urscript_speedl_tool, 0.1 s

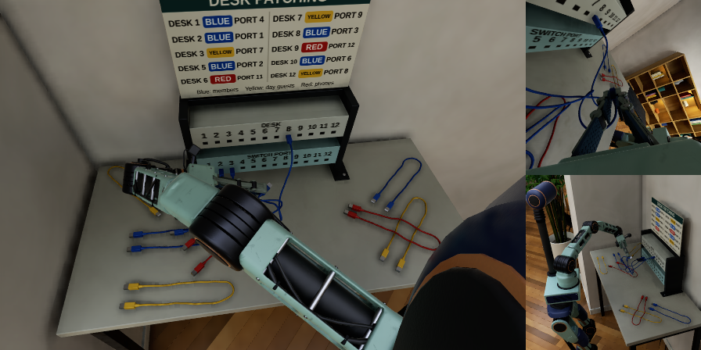R -4 631 479, 93 34 16, 37 -90 -23, 11. Base. Camera 820, 1 77 64, 100 -2 0

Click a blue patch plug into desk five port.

speedl(in_tool([0.076, -0.010, -0.011, -0.13, 0.61, -0.40]), a=5)
rq_move(255)
set_base([0.000, 0.000, 0.00])
